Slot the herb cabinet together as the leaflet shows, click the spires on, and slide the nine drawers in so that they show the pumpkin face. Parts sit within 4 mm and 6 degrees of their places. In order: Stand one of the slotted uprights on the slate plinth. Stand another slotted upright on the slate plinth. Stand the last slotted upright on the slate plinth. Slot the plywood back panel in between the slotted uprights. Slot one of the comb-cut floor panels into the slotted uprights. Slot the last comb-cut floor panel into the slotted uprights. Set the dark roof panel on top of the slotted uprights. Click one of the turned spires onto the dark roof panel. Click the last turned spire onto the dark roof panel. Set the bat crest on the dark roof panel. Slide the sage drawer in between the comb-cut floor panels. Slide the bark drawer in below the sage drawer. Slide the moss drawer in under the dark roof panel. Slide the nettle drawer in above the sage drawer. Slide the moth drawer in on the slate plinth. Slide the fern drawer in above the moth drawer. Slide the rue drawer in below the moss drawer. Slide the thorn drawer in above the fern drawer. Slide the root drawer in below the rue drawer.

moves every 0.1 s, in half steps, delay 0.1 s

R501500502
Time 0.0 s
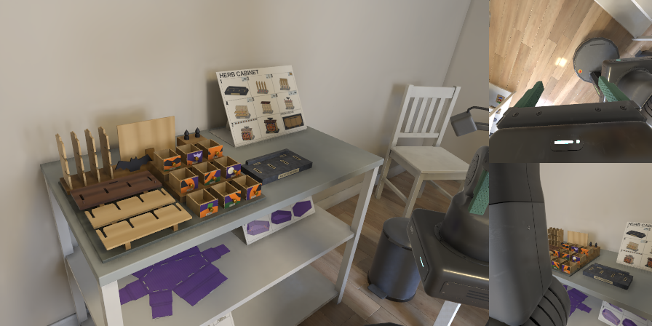C527 R592573348500600500525500597110e645473411

B501502498
B504508493
B509516485
B514524478
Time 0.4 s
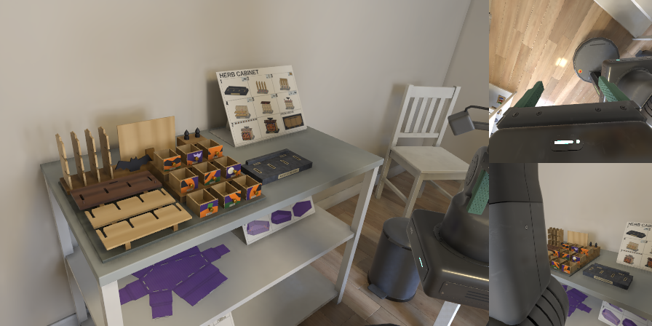C527 R591573347500600500526500597110e645473410

B519532471
B523538464
B526544458
B530549454
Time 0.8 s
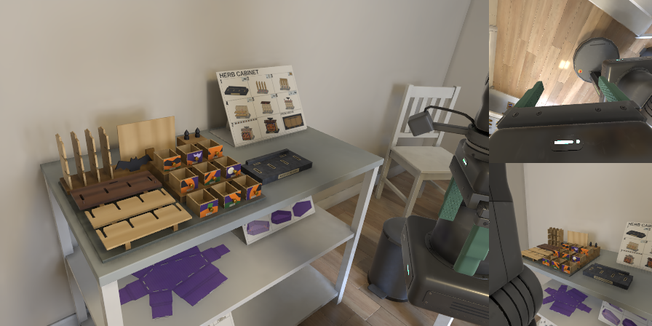C527 R573573342500600500535500594110e634473401

B533553450
R496500501 B535556447
B536559444
B537560443
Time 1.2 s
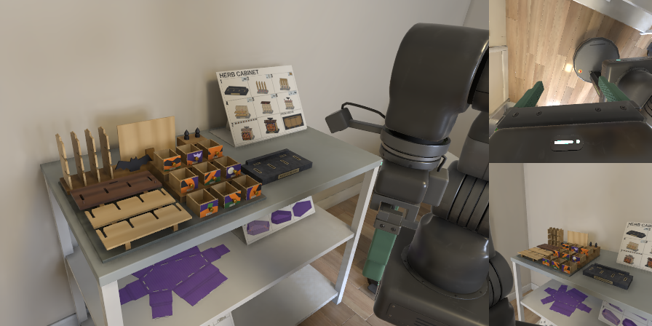C527 R544573338500600500549500587110e615473387

B538560442
B537559443
B536558445
B534555448
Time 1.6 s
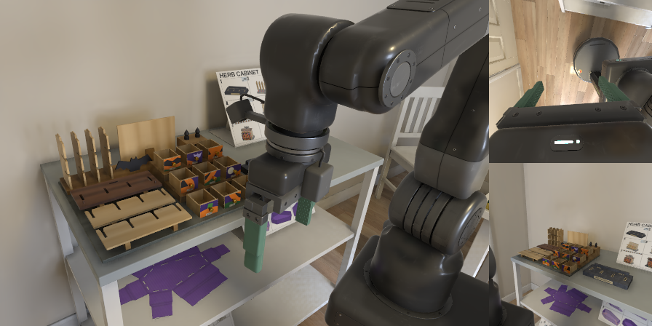C527 R511573338500600500563500578110e589473375

B531551452
B528546456
B525541461
B521535467
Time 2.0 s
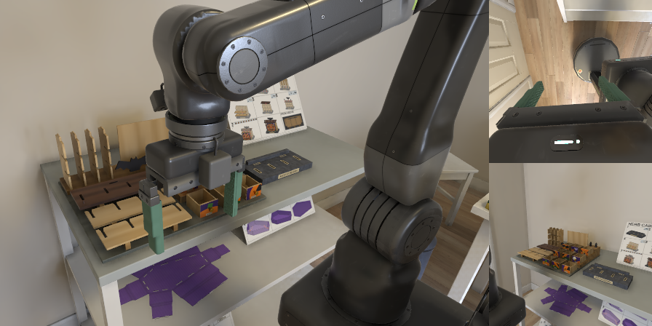C527 R485573343500600500573500568110e566473368

B516528474
B511520481
B507512488
hold
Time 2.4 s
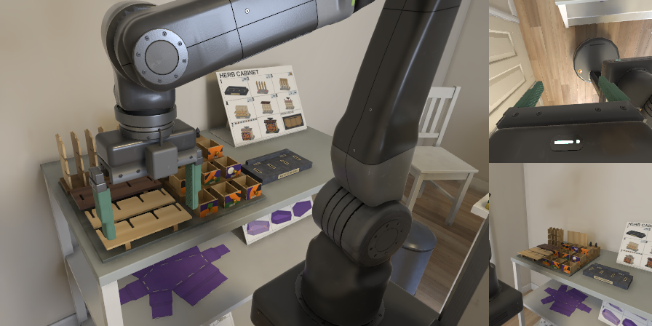C527 R472573347500600500578500563110e553473366

hold
hold
hold
hold
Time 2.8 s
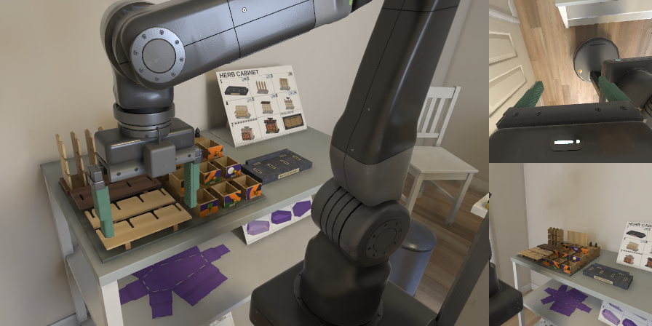C527 R472573347500600500578500563110e552473366

hold
hold
R488500528502500501460
R475502555503500504460
R463504573504500504460
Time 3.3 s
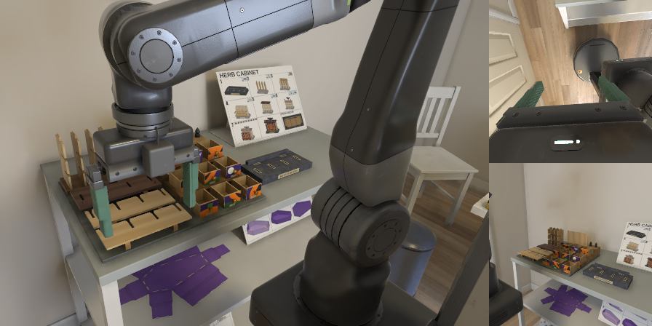C527 R471573349500600501578500563110e551473366

R458504584504500504500
R453504593507500504460
R452504599508500506460
R452504601508500506471
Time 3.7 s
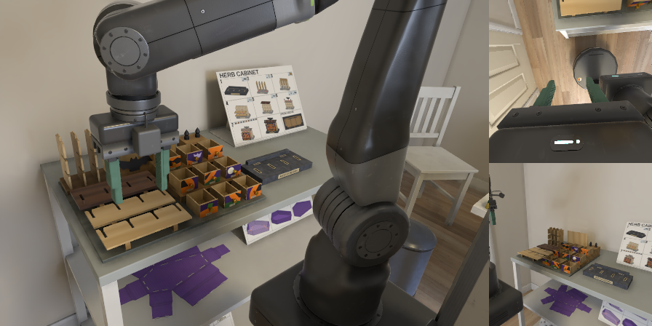C527 R462574366497600503578500563053e545473364

R451504603506500505500
R449506602506502505500
R449506602508502506500
R450504600508500506500
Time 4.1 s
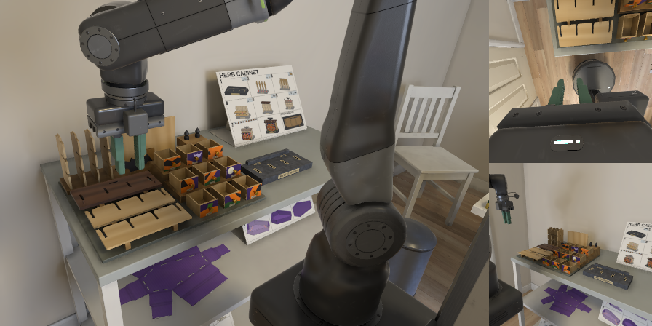C527 R451575387493599508578500562024e535474366

R450504600509500504500
R449504602508500506500
R451504603508500506500
R452502601508500506500
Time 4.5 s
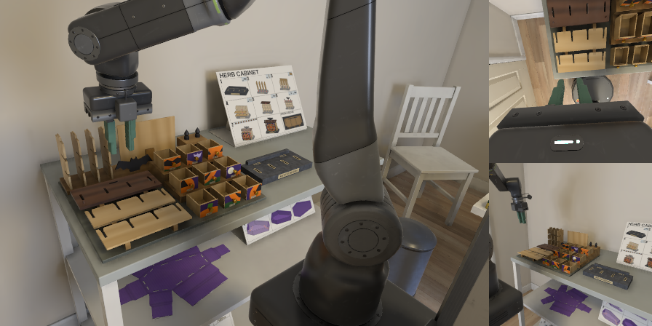C527 R440576409490599513578500562024e523477371

R451502598508500506500
R451504598506500505500
R452504601506500505500
R452504601508500506500
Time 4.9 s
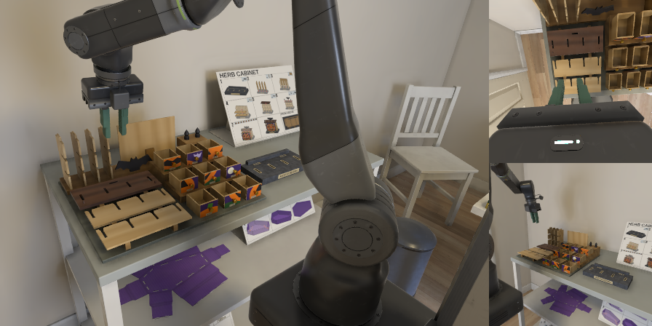C527 R430577430486598517578500562024e511481379

R451502598508500506500
R451502598508502506500
R453504597506502505500
R457502590506500505500
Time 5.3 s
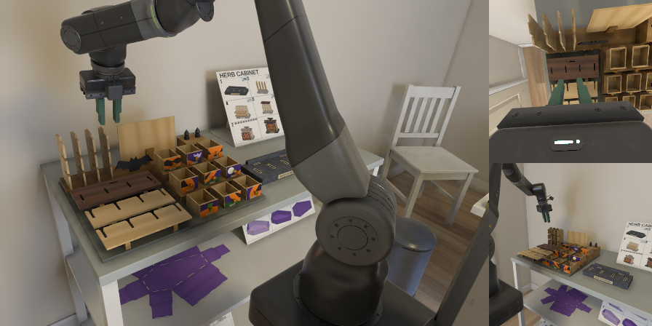C527 R419578452483596522579500562024e499489389

R461502581506500505500
R467500571506500505500
R473500558504500504500
R486500533
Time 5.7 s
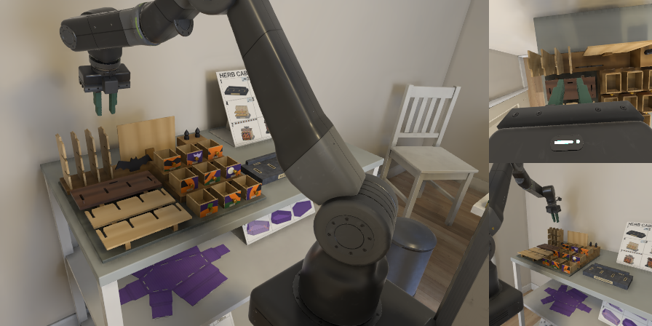C527 R410579470480595525579500562024e491498399

R497498510502500501500
hold
hold
hold
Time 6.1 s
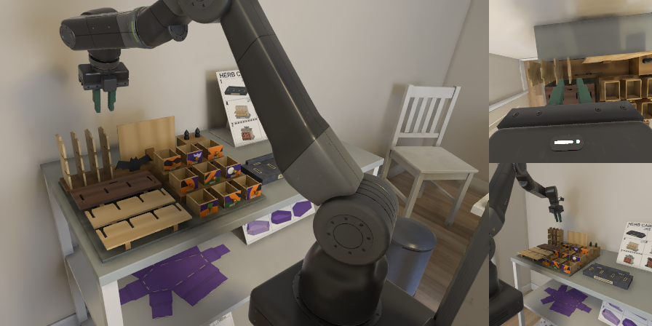C527 R408579474479594527579500562024e489500401

hold
hold
R504498500
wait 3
R499518502
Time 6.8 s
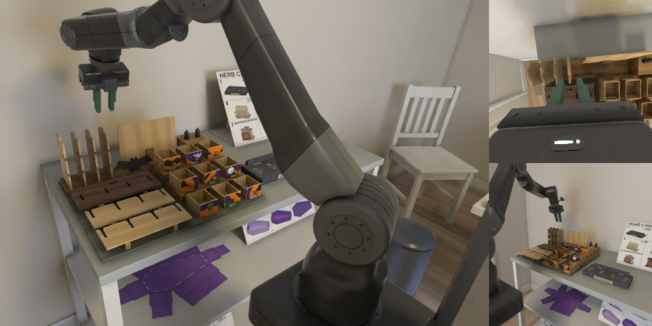C527 R408580474479594527579500562024e489500401

R494542504
R489566508
R486576511502500501500
R486574515
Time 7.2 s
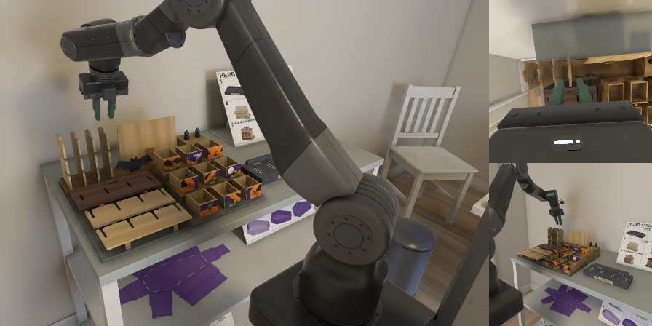C527 R406588475479594527579500562024e486503403

R486566515
R490554515
R493542510
R497522505
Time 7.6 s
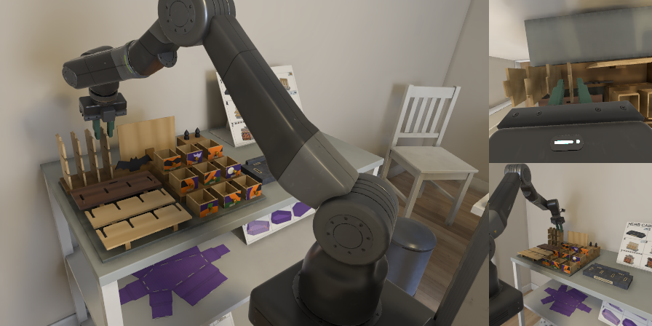C527 R403603478479594527579500562024e480511407

hold
hold
R503496499500500500476
hold
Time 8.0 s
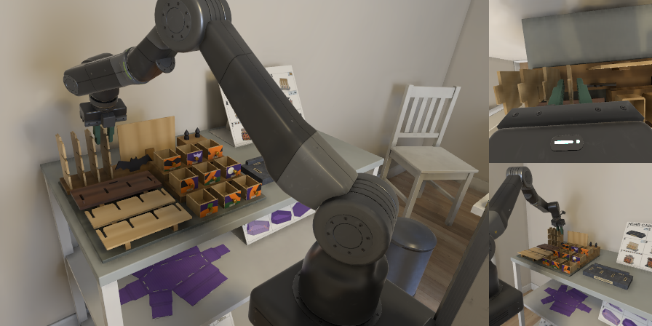C527 R402606479479594527579500562024e479513408

hold
hold
hold
hold
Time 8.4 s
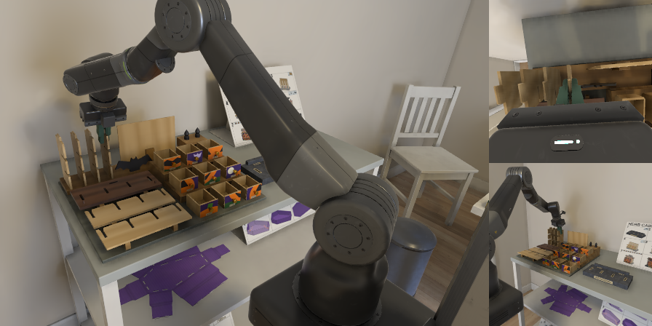C527 R402606479479594527579500562004e479513408

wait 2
R503476499
R504456497
R506450492
R512456486
